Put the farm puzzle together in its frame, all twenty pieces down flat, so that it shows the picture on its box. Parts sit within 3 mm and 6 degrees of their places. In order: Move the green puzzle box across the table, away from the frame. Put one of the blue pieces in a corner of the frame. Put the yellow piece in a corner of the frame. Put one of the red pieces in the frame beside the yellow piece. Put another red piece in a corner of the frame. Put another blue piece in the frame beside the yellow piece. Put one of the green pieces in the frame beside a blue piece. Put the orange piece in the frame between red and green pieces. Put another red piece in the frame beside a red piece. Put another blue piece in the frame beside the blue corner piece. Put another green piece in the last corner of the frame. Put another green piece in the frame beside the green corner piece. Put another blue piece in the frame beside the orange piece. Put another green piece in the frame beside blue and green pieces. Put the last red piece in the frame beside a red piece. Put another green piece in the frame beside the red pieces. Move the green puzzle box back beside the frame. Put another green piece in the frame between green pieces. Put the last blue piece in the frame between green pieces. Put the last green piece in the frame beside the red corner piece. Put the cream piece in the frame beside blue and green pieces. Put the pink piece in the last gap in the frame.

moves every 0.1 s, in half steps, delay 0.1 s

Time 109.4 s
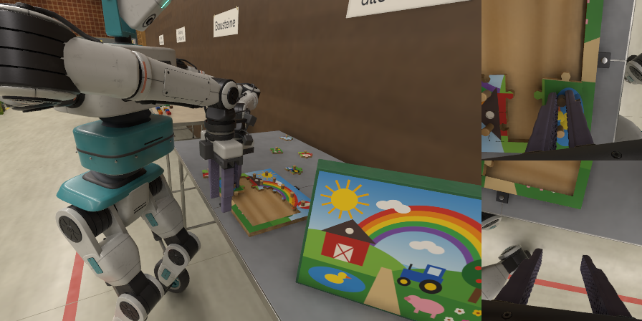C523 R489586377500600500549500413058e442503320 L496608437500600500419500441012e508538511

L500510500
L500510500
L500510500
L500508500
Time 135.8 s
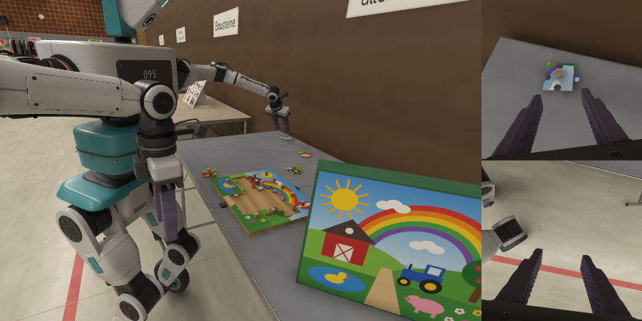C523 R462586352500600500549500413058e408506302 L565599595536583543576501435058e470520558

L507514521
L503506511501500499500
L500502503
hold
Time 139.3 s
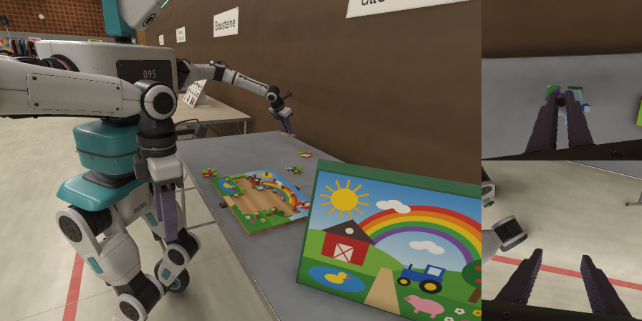C523 R462586352500600500549500413058e408506302 L571596569550582529549501413012e466517560

L482502374499536501500
L480504375499534501500
L480504375499534501500
L479502376499536501500
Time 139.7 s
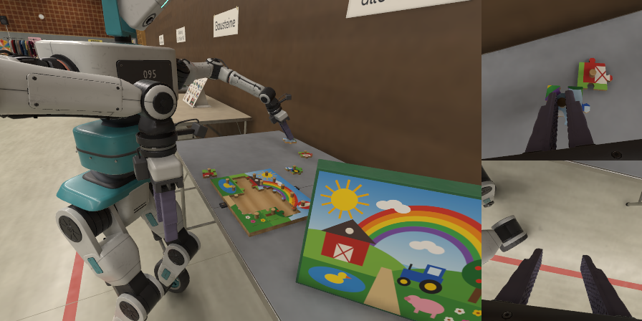C523 R462586352500600500549500413058e408506302 L567596541556582515524501403012e465516560

L476500376500536500500
L474500375500534500500
L476502376499534501500
L474502378499534501500
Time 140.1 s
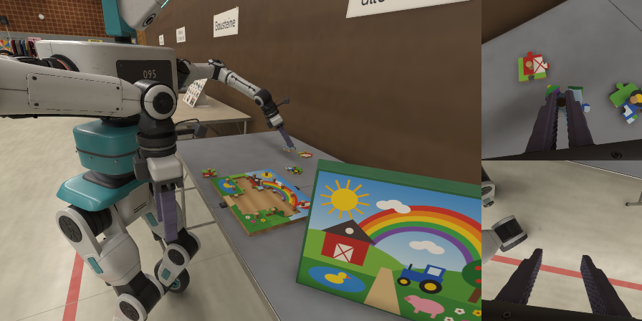C523 R462586352500600500549500413058e408506302 L562596513557582500498501400012e469518559

L472500378499534501500
L470500379500534500500
L470500379499534499500e542520477
L469500378500534500500
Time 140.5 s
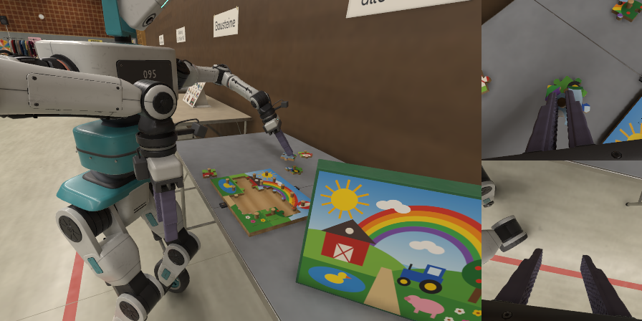C523 R462586352500600500549500413058e408506302 L555596486555582485472501404012e477523555

L469498378500534500500
L463502380499534501500
L463502380497534500500
L463502380499534501500
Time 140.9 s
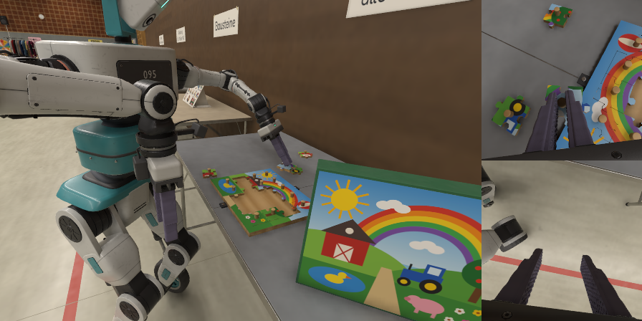C523 R462586352500600500549500413058e408506302 L548596459549582471448501415012e488530546

L463502383500534500500
L466506392500532500500
L468510406500528500500
L473516426497522500500
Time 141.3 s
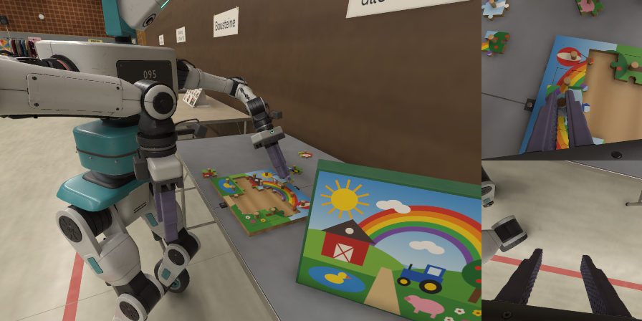C523 R462586352500600500549500413058e408506302 L540597433540582460428501431012e498536532

L480520444497516500500
L485518461500510500500
L491514476500506500500
L496518490500504500500
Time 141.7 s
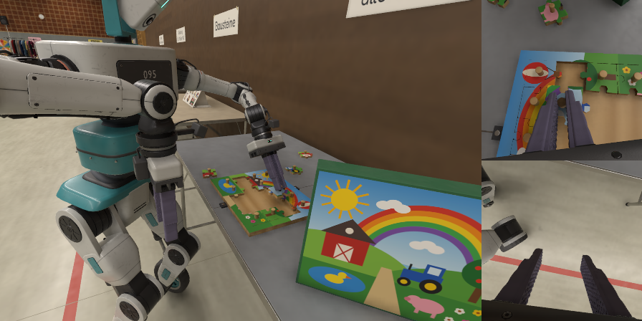C523 R462586352500600500549500413058e408506302 L536601422535582455421501439012e501539526

L499524499
L500520500
L500512500
hold
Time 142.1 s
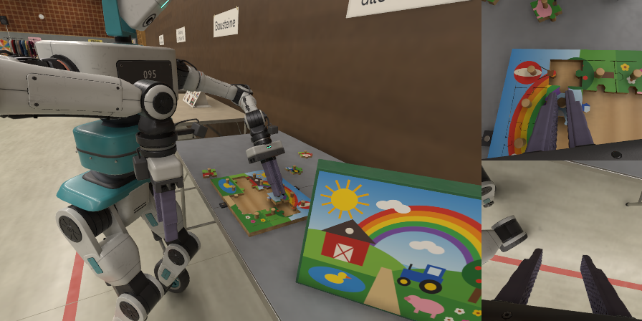C523 R462586352500600500549500413058e408506302 L536606421535582455420501440012e501541525

hold
hold
L501500501
hold
L501504501
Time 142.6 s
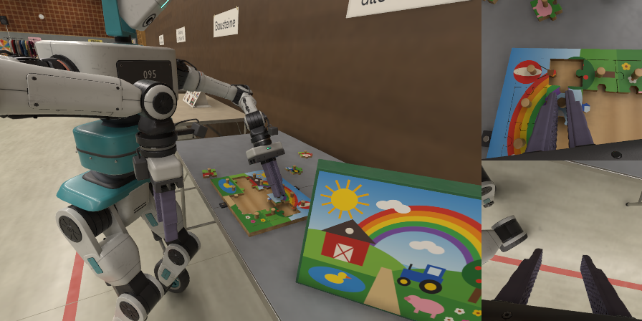C523 R462586352500600500549500413058e408506302 L536606421535582455420501440012e501541526

L501506501
L500508500
L500510500
L500512500
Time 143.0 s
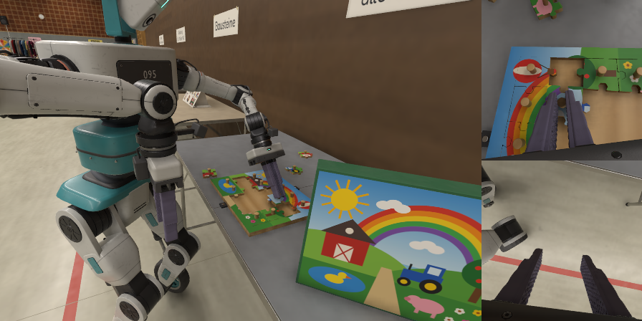C523 R462586352500600500549500413058e408506302 L536607421535582455420501440012e500541526

L500512500
L499508499
L499502499
L500500500500500500518
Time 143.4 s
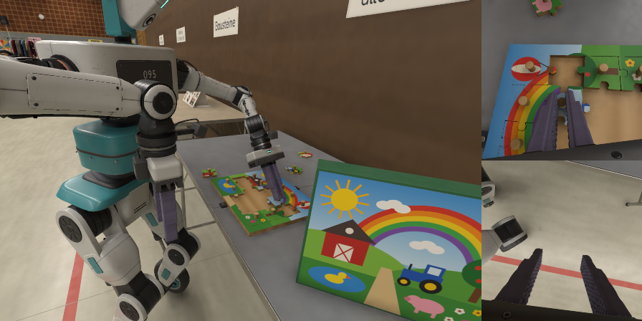C523 R462586352500600500549500413058e408506302 L536609421535582455420501440012e500542525

hold
hold
hold
hold
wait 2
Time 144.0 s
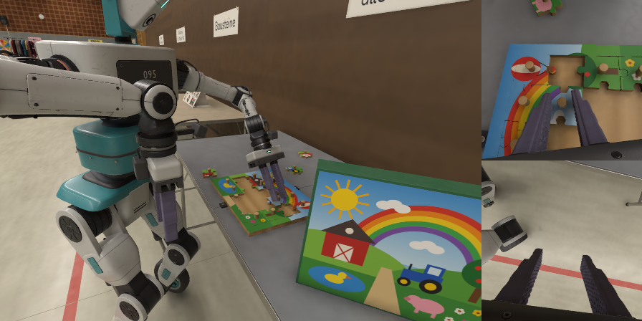C523 R462586352500600500549500413058e408506302 L536609422535582455420501440030e500542525

hold
L499474499
L500450503500498500528
L508448517503490503500
L518460530506480506500
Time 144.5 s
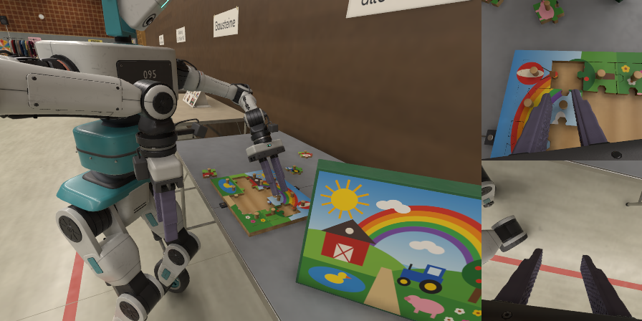C523 R462586352500600500549500413058e408506302 L537601423536583457422501437030e501539526

L529474553508466509500
L537486576511454512500
L542494596512442516500
L543500606511432520500
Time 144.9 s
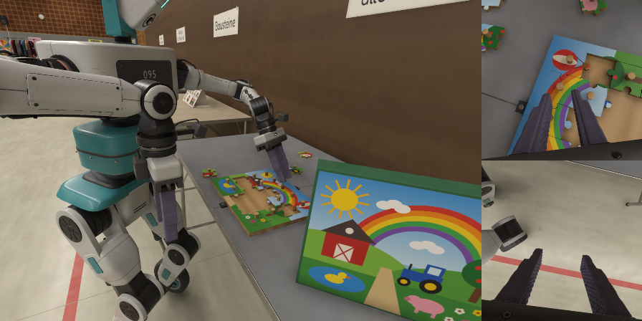C523 R462586352500600500549500413058e408506302 L544597439540589476448500415034e501535529

L539504607509428524500
L533504604507428524500
L526502597504428524500e500484506
L522502592501430524500
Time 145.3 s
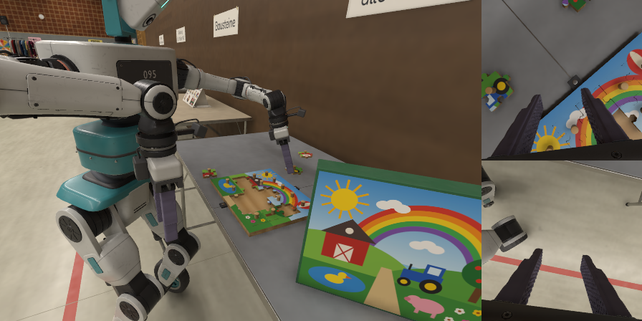C523 R462586352500600500549500413058e408506302 L552598462528596500502499400058e500533530

L521504585498430524500
L519504578495430524500
L518506565492436521500
L517508553493444515500
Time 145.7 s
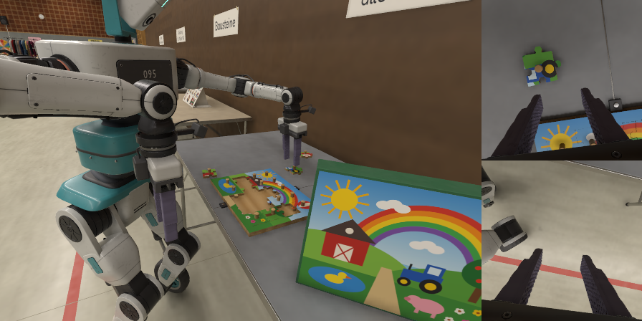C523 R462586352500600500549500413058e408506302 L556599480508600505552500415058e499532532

L515510539491456511500
L512512530493466507500
L509512519496476504500
L507508510497486503500
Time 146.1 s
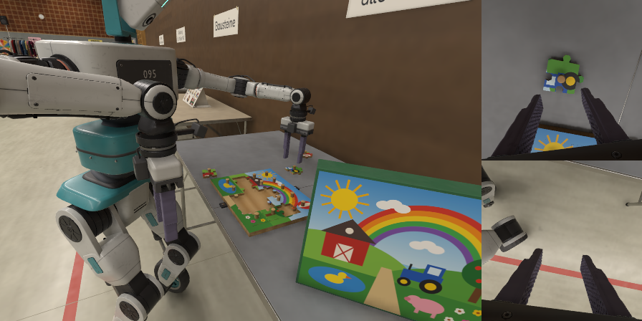C523 R462586352500600500549500413058e408506302 L558601487500600501574500433058e499533532

hold
hold
L500500500500500500500
hold
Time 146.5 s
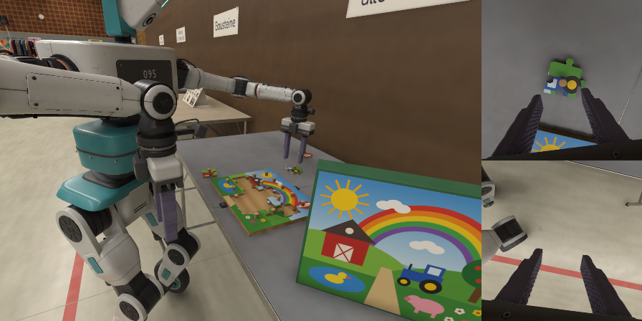C523 R462586352500600500549500413058e408506302 L559601487500600500576500435058e499533532

L501502501500500500467
L507514504
L513526507
L514532509
